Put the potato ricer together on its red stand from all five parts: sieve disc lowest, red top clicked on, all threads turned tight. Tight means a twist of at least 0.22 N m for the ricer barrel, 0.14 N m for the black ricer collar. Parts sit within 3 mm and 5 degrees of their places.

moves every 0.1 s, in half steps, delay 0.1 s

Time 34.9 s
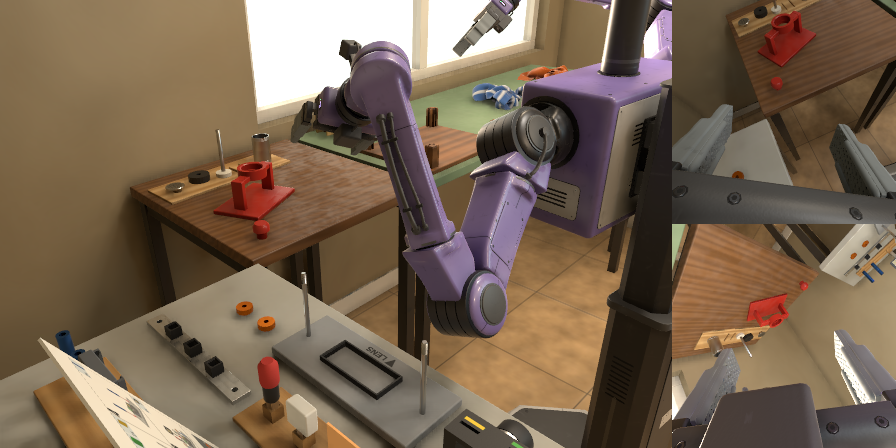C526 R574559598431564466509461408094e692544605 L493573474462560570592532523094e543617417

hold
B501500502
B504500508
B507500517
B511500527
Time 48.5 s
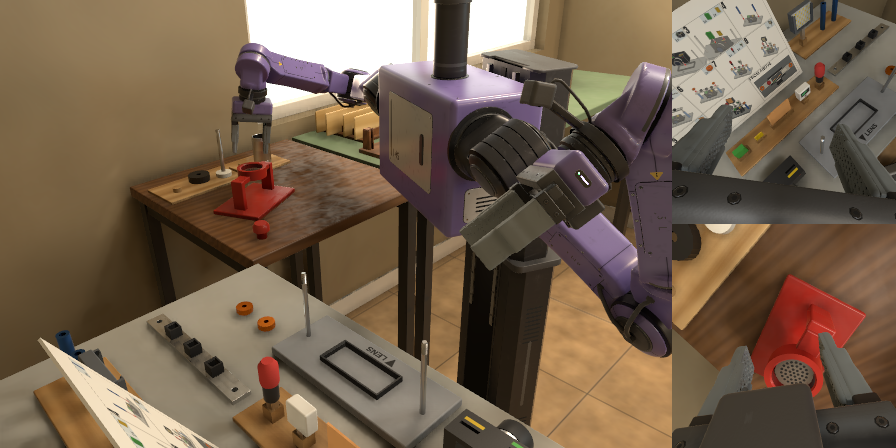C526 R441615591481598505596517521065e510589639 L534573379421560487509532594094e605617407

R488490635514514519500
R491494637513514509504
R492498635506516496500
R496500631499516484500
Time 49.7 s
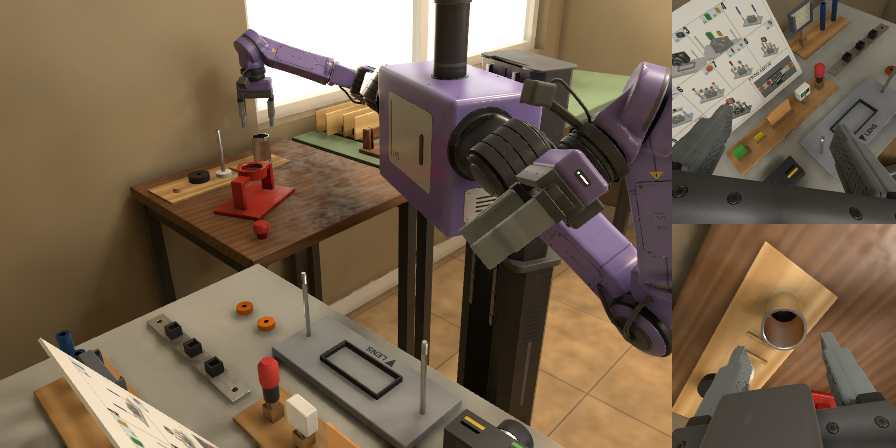C526 R440615646500600500600500500069e519587641 L534573379421560487509532594094e605617407

R500500502
hold
hold
R500506500
R500516500
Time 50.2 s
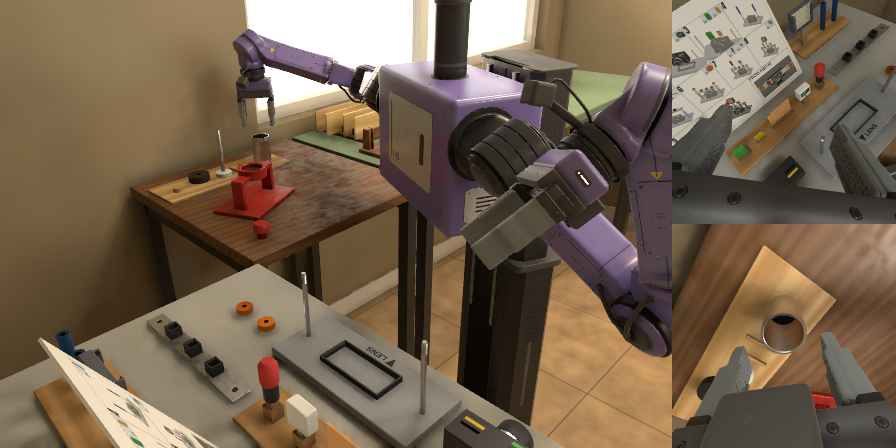C526 R440615647500600500600500500069e519587641 L535573379421560487509532594094e605617407

R500532502
R500544502500500502500
R500558502
R500562502e510536493
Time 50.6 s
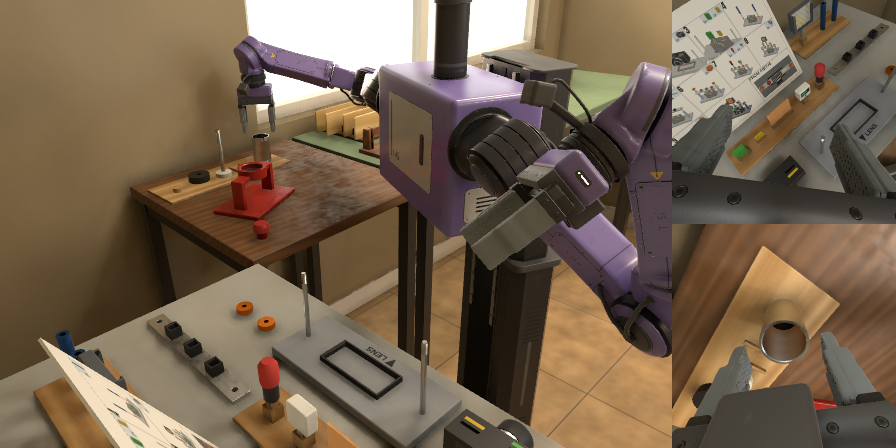C526 R440622647500600500600500500069e520590640 L535573379421560487509532594094e605617407

R500560502e506532494
R500552500e510524495
R500538500e506514498
R500524500
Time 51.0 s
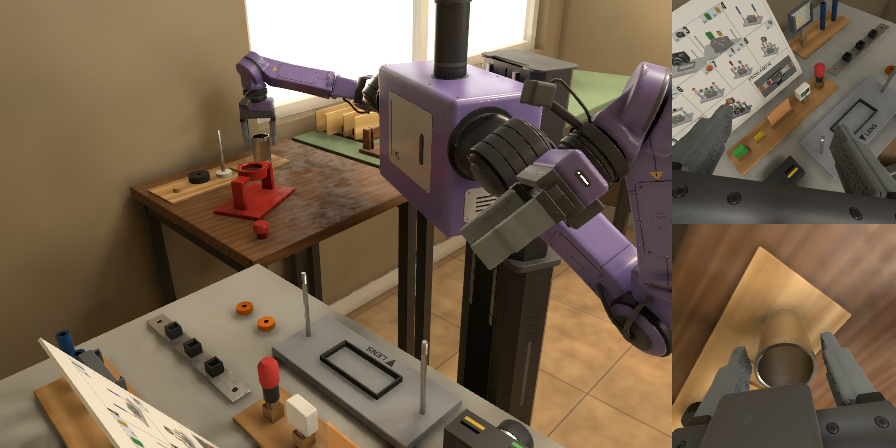C526 R439631647500600500600500500069e521594639 L534573379421560487509532594094e605617407

hold
hold
hold
R500500500502500500478
hold
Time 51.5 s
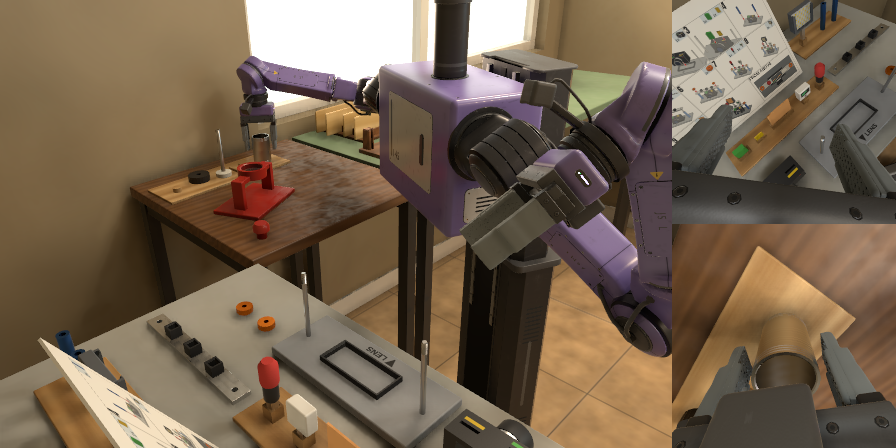C526 R439633647500600500600500500069e521595639 L535573379421560487509532594094e605617407

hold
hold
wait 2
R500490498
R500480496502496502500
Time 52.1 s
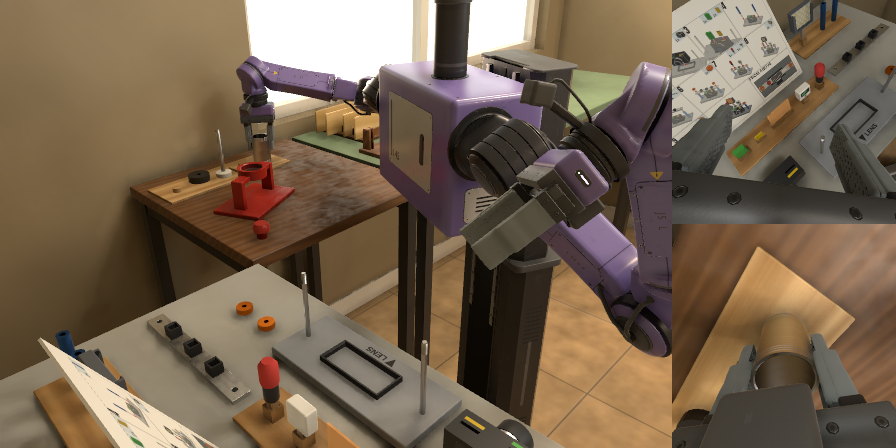C526 R440633647500600501600500500051e522595639 L535573379421560487509532594094e605617407

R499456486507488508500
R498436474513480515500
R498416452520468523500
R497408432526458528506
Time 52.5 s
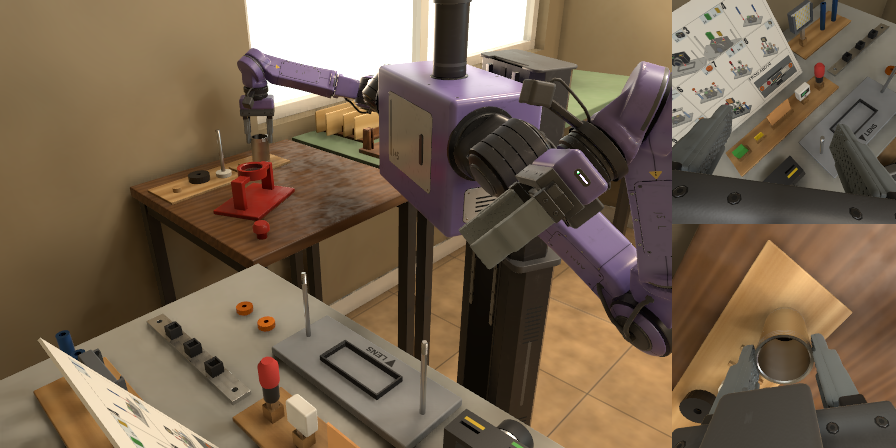C526 R439623643492599507599507510052e524594640 L534573379421560487509532594094e605617407

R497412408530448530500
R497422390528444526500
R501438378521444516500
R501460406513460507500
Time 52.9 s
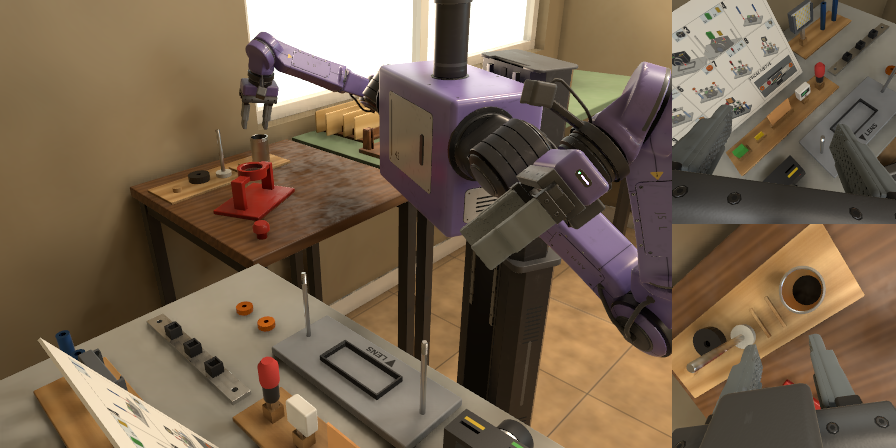C526 R439609626472594518589518543048e526593640 L535573379421560487509532594094e605617407

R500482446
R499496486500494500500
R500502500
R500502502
